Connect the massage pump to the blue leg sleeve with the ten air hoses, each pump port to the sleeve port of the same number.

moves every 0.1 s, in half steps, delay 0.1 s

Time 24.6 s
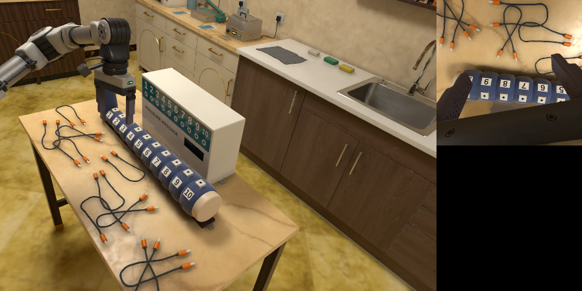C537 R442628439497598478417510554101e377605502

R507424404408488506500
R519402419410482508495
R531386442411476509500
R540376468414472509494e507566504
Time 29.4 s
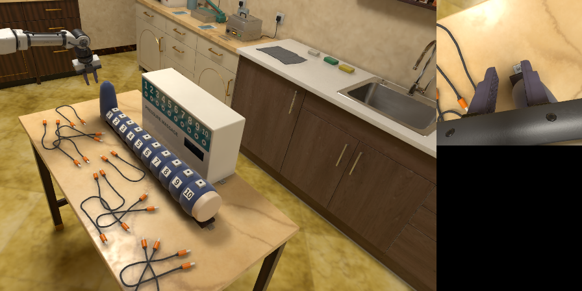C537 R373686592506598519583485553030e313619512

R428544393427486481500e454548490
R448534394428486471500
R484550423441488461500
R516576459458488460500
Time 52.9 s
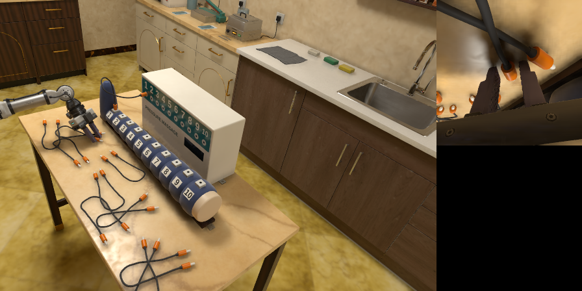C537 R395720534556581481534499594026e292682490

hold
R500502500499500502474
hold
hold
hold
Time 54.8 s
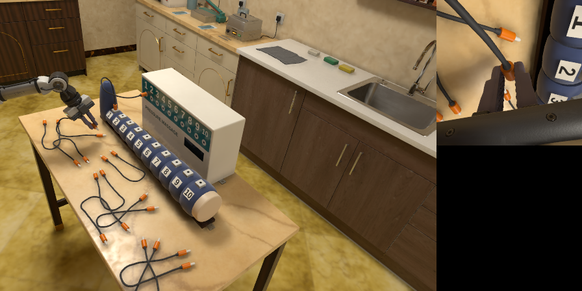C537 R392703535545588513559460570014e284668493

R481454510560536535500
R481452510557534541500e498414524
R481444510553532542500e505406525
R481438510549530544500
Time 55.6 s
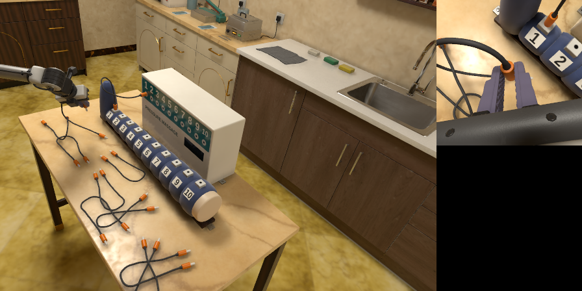C537 R385679539516576564597477503014e285633500

R492410504511506515500
R492410504506504508500
R493410505505502507500e498446487
R493412505503502505500e502446486
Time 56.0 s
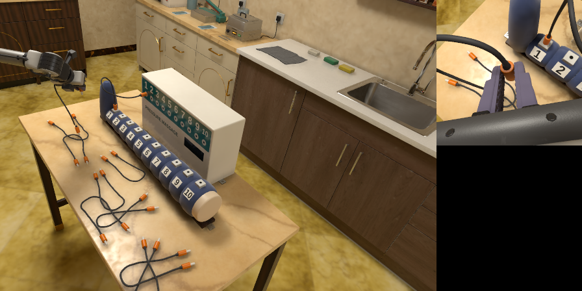C537 R383660539511571570599489495014e286620499

R495412503503502505500
R495410503503502505500
R495410503505502507500
R493412505505502507500
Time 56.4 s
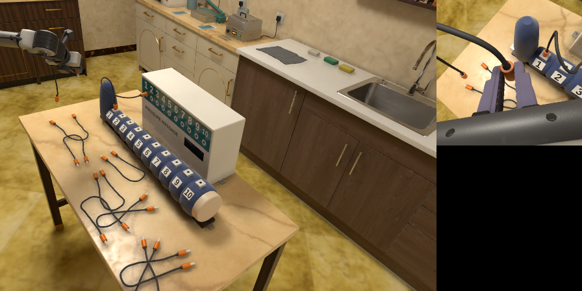C537 R382641540509569571600494494014e286610497

R493412505503500505500
R495414503503500505500e507456485
R496426502503502505500e507460485
R496442502
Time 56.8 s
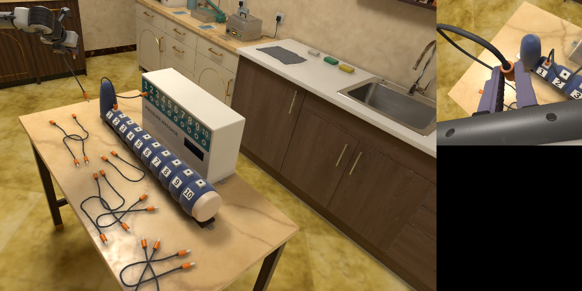C537 R380623541507568573600498493014e288601494

R497466503502500501500
R499488502502500501500
hold
hold
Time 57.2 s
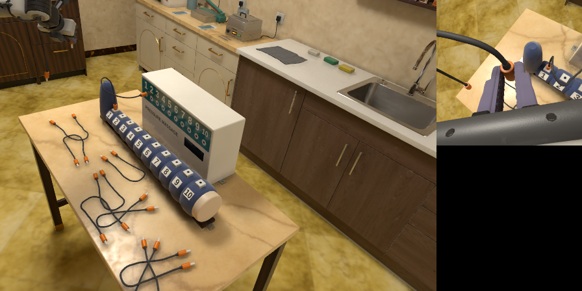C537 R380615541506567574600500492014e289598493

hold
hold
hold
hold
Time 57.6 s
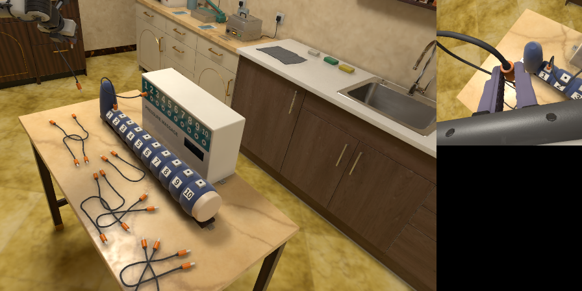C537 R380615541506567574600500492014e288598493

hold
hold
hold
hold
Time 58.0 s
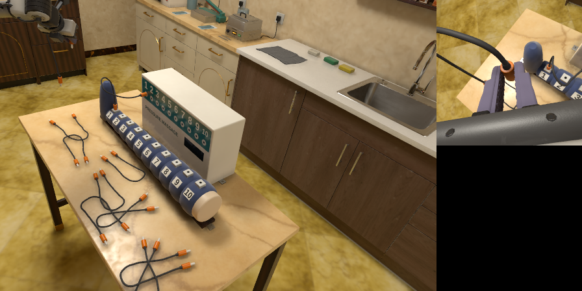C537 R380615541506567574600500492014e288598493

hold
hold
hold
hold
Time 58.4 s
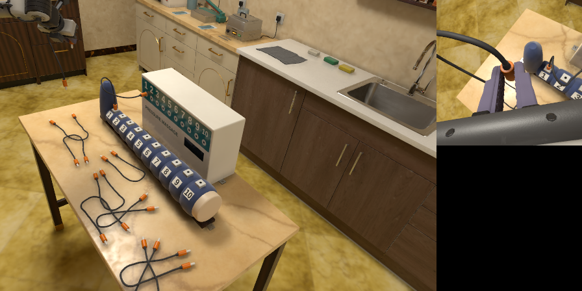C537 R380615541506567574600500492014e288598493

hold
hold
hold
hold
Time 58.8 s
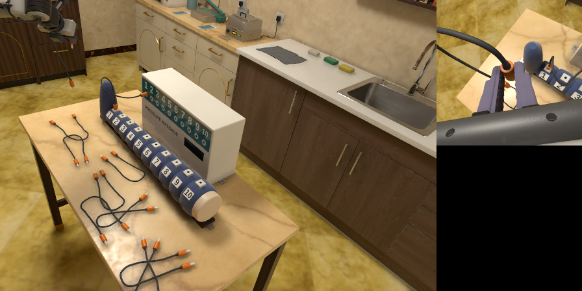C537 R380615541506567574600500492014e288598493

hold
hold
hold
hold
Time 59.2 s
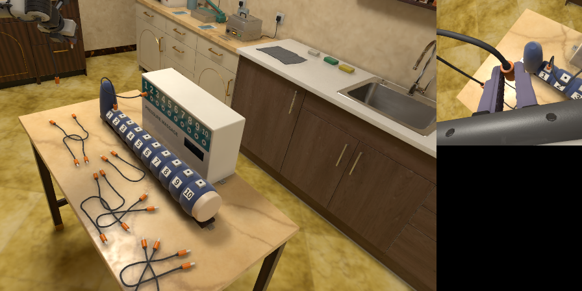C537 R380615541506567574600500492014e288598493

hold
hold
hold
hold
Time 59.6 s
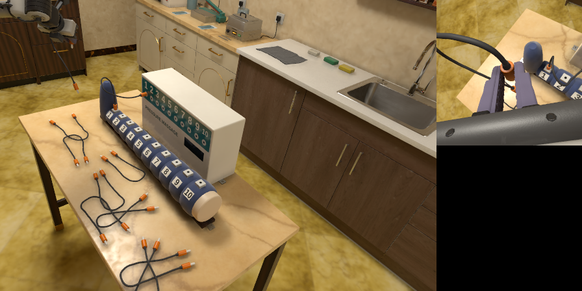C537 R380615541506567574600500492014e288598493

hold
hold
hold
hold
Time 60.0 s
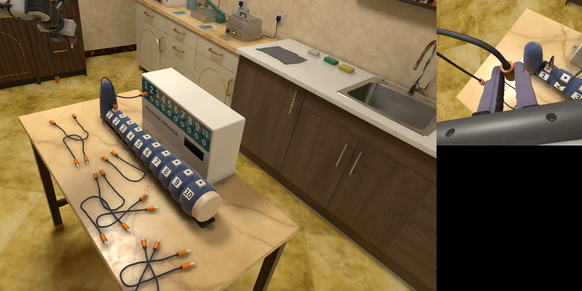C537 R380615541506567574600500492014e288598493

hold
hold
hold
hold
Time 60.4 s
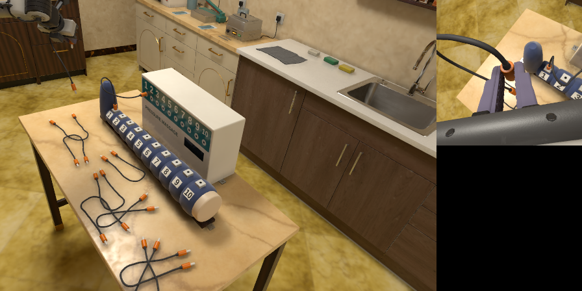C537 R380615541506567574600500492014e288598493

hold
hold
hold
hold
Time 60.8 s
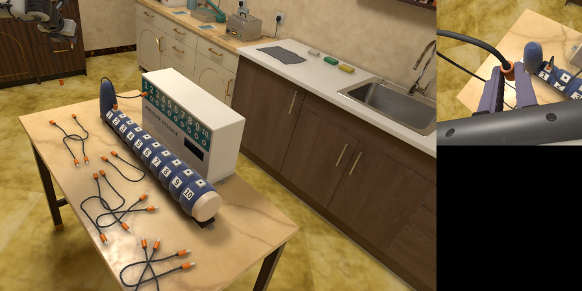C537 R380615541506567574600500492014e288598493

hold
hold
hold
hold
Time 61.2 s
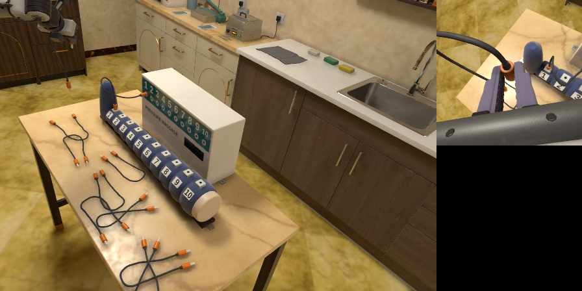C537 R380615541506567574600500492014e288598493

hold
hold
hold
hold
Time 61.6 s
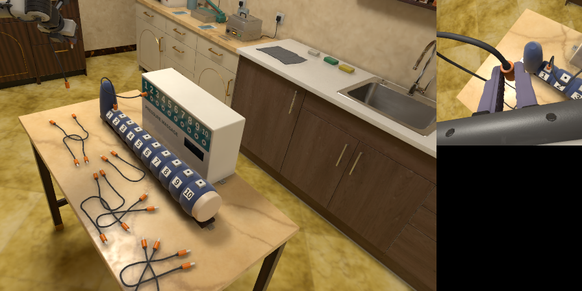C537 R380615541506567574600500492014e288598493

hold
hold
hold
hold
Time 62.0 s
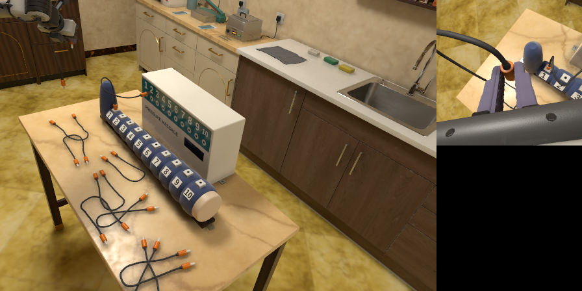C537 R380615541506567574600500492014e288598493

hold
hold
hold
hold
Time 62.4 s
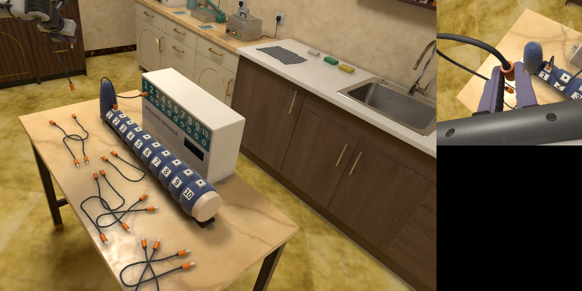C537 R380615541506567574600500492014e288598493

hold
hold
hold
hold
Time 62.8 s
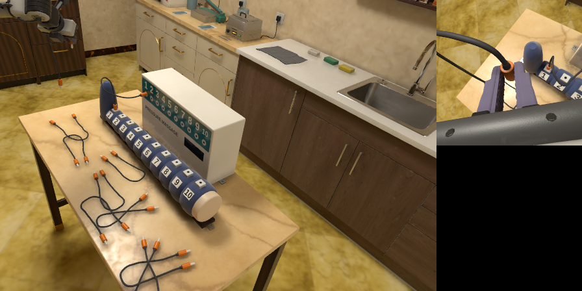C537 R380615541506567574600500492014e288598493

hold
hold
hold
hold
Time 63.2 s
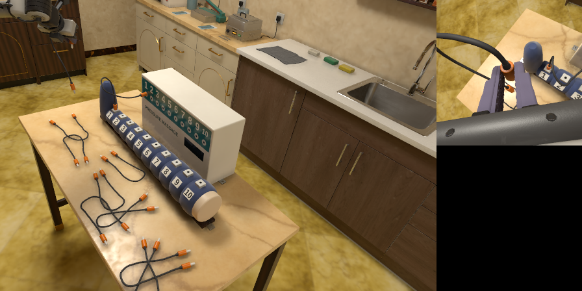C537 R380615541506567574600500492014e288598493

hold
hold
hold
hold
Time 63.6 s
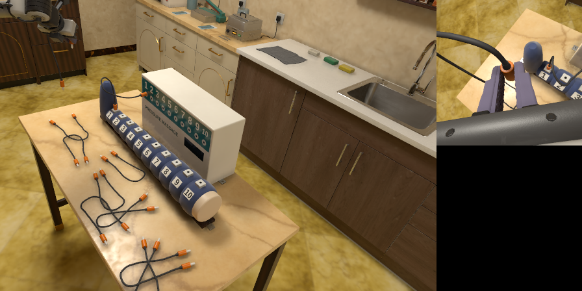C537 R380615541506567574600500492014e288598493

hold
hold
hold
hold
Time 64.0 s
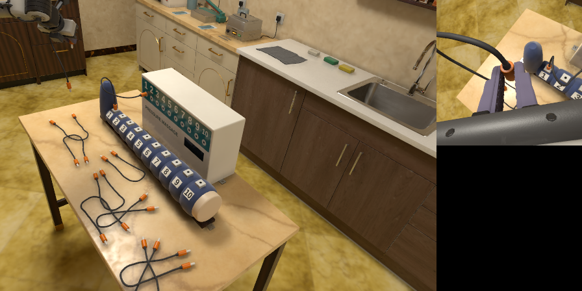C537 R380615541506567574600500492014e288598493

hold
hold
hold
hold
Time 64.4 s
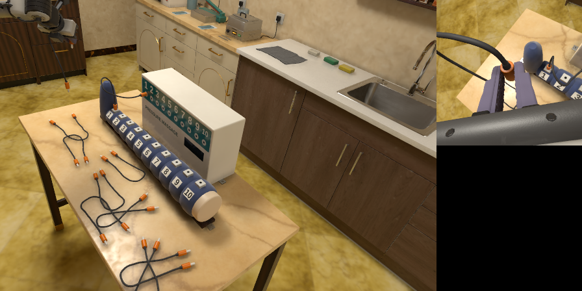C537 R380615541506567574600500492014e288598493

hold
hold
hold
hold
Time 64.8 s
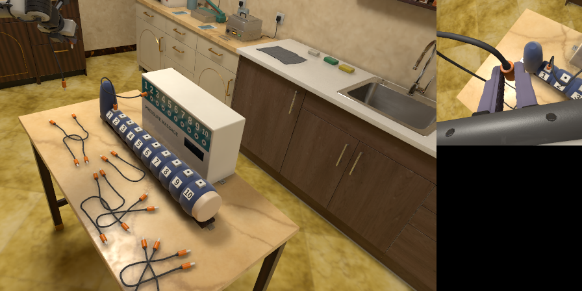C537 R380615541506567574600500492014e288598493

hold
hold
hold
hold
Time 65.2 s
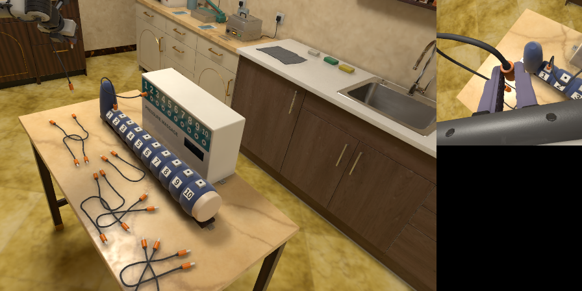C537 R380615541506567574600500492014e288598493

hold
hold
hold
hold
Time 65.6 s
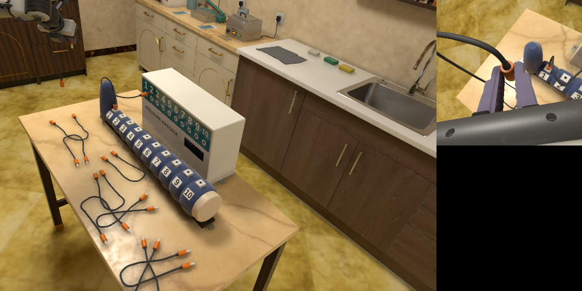C537 R380615541506567574600500492014e288598493

hold
hold
hold
hold
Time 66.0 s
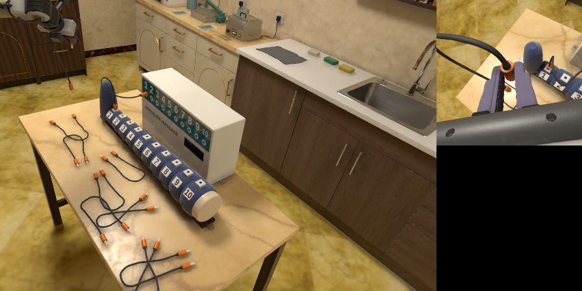C537 R380615541506567574600500492014e288598493

hold
hold
hold
hold
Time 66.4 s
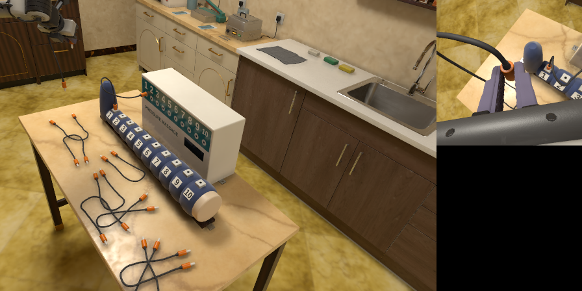C537 R380615541506567574600500492014e288598493

R504530495500492500500
R509564489500484500500
R514596486499478502500e532504524
R517614483497474500500e545506530
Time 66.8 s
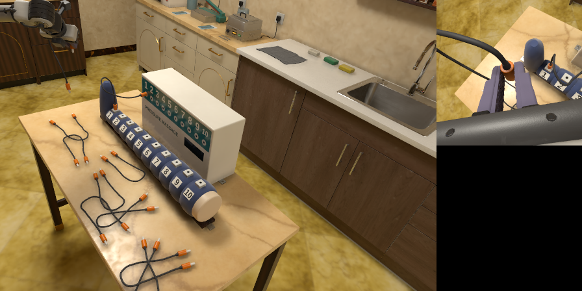C537 R381621540502567574600500497014e290598494

R518622481498472499500e556514539
R520622480500472500500e566522545
R521622481500472500500e575532548
R524622481502472501500e584544550
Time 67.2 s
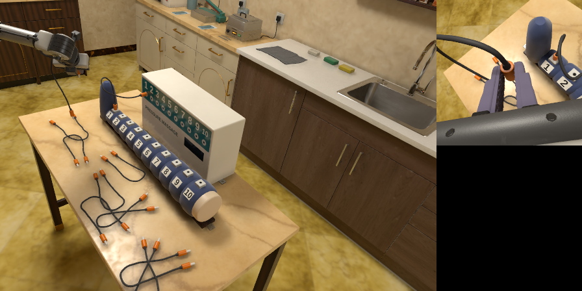C537 R384646537488568572599500517014e301601502

R531618485502474501500e592550546
R542612491502476501500e604530535
R552594507502480501500e602524525
R562572523503486500500e593534521
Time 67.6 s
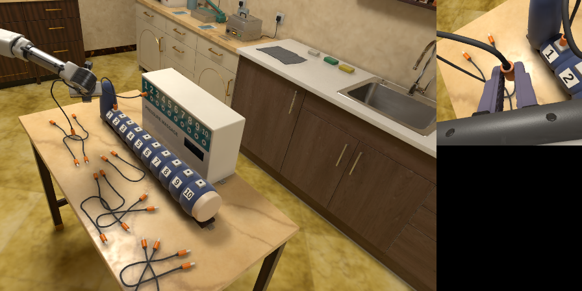C537 R391671534473567569593501536014e321609511

R567552535501492498500e576536515
R567536541
R559522539
R545516530500500500500
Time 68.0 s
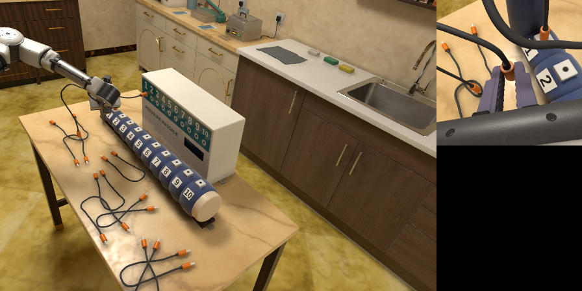C537 R404683540468566567590500543014e338616515

R524508518
R508502506
hold
R500498500
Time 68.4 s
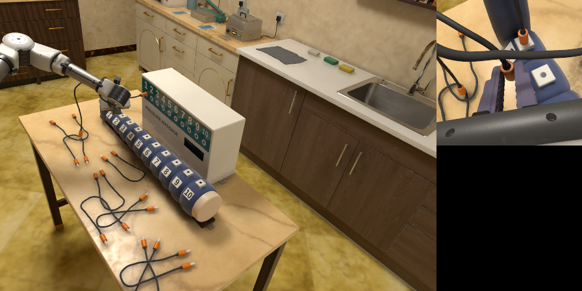C537 R410686544468566567590500543014e344619515

hold
hold
hold
hold
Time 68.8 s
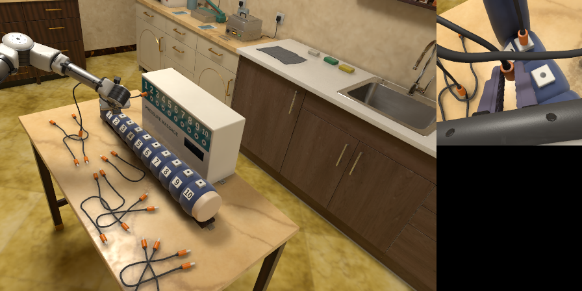C537 R410685544468567567590500543014e344619515

hold
hold
R522502508506500502500
R543502518513500506500e560490491
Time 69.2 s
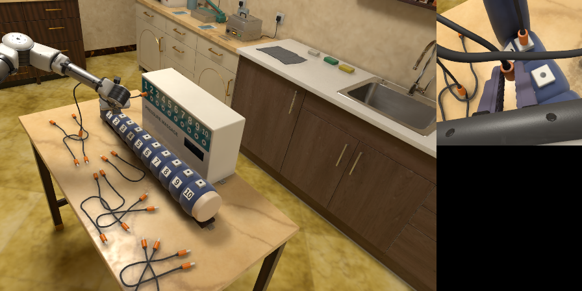C537 R410685544468567567590500543014e344619515

R550506521516500509500e575484485
R544504519516500506500e564492486
R527510512510500503500
R512516505
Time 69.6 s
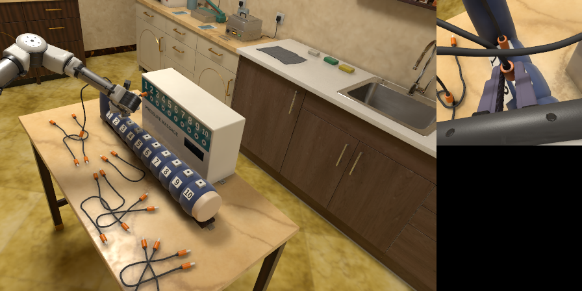C537 R420687548465557574590500543014e359618512

R503520503502502501500
R502516501
R500516500
R500518500
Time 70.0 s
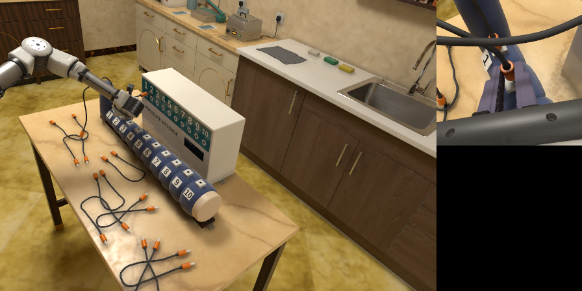C537 R421690549465556575591500543014e359620512

R501524498498500499500
R503526500497500497500
R503524500
R503530500494502498500
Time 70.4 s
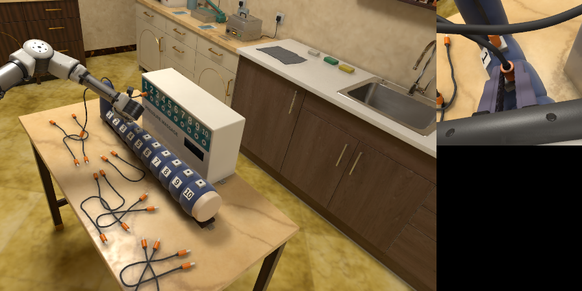C537 R420693549464555575590500543014e360622513

R503536500493502496500
R503540500
R503536500
R504532498
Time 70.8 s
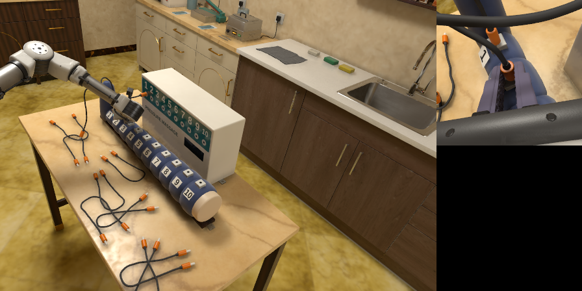C537 R420694549464556575590499543014e360623513

R504524498493502499500
R504514498494502500500
R504506498
R504500498498502499500e501490498
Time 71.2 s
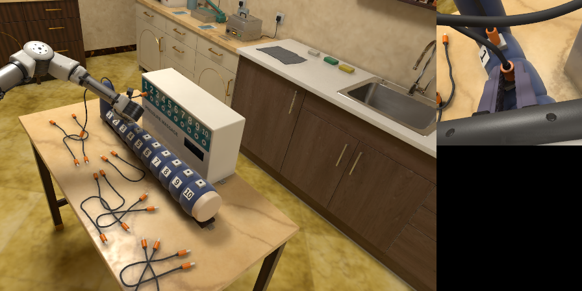C537 R420694549464555575590500543014e360623513

hold
hold
hold
R505496497
R503496497498500499515
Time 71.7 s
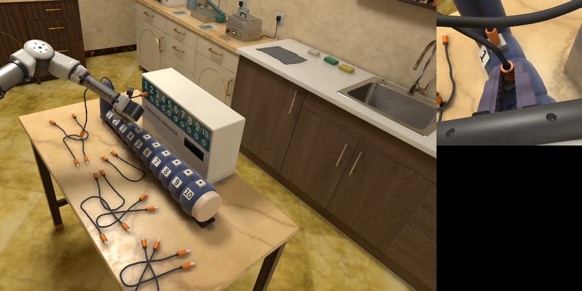C537 R420694549464556575590500543014e360622513

hold
hold
R503496497
R503498497
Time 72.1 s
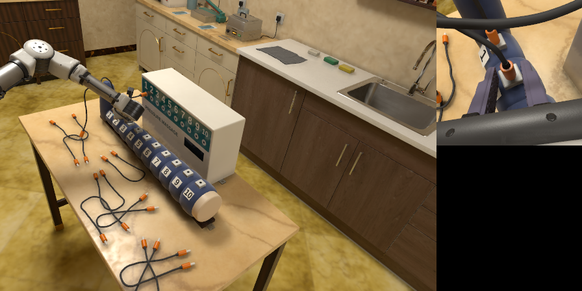C537 R421693549465556575590500543029e360622512

R507498485
R507498470497502500500
R485500453490510502500
R456506444481518504500
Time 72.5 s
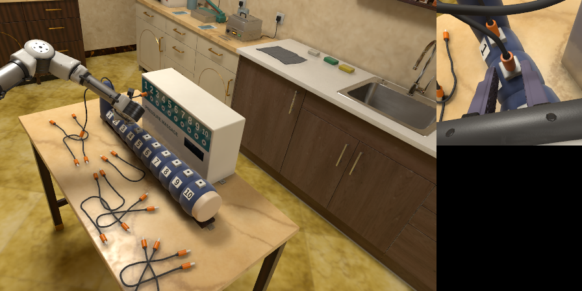C537 R421693543466558574592502540029e359621513

R420516449472526505500e403470513
R398524456468532507500e374468509
R386528461465536507500e357466499
R386530464465538507500e351466487
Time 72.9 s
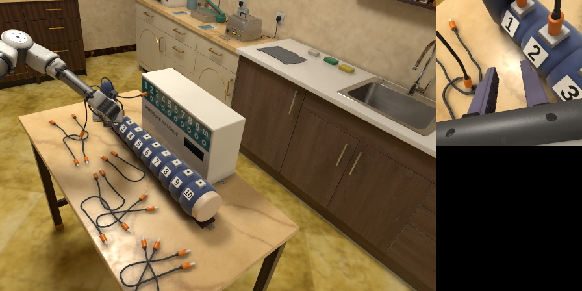C537 R405696534477570568597511521029e343616514

R387534473464544506500
R396538480463548503500
R424538496467548501500e364494456
R457534511473542501500e398524466
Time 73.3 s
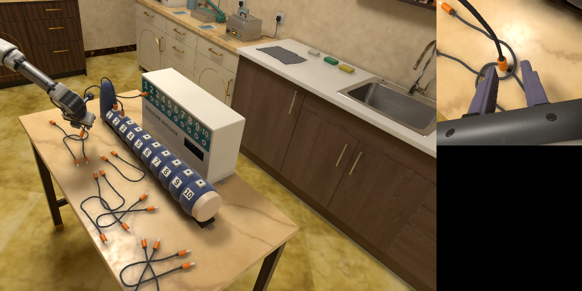C537 R383703529495584553598515485029e311610509

R483522514484526500500e440528481
R494510508e475516492
hold
R500500500500500500500
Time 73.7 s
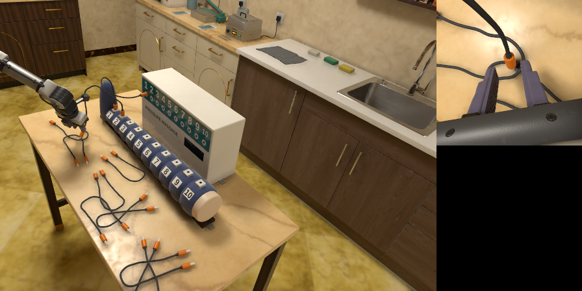C537 R379707531503589546594513469029e297614504

hold
R500504500499500502500
R500520506495502503500
R500538513493504505500
R501540517495502503500
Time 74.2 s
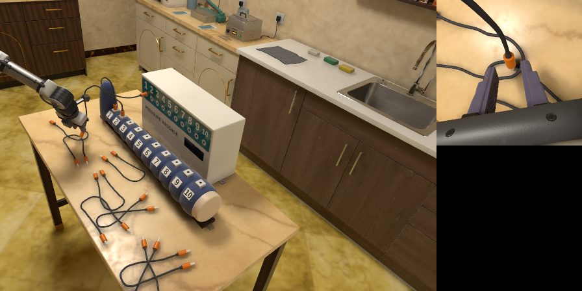C537 R379710532502590544594514467029e298616505

R501534514497502503500
R501526511
R499522510
R500514506
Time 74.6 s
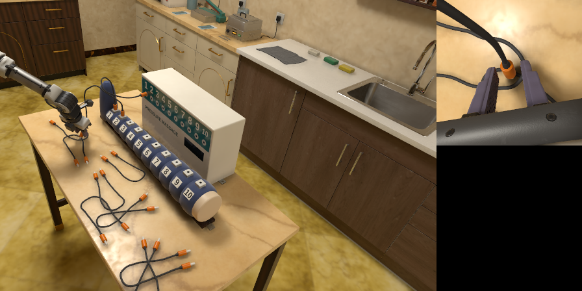C537 R379716535501591542593515466029e299619507

hold
hold
R500500500500500500471
hold
hold
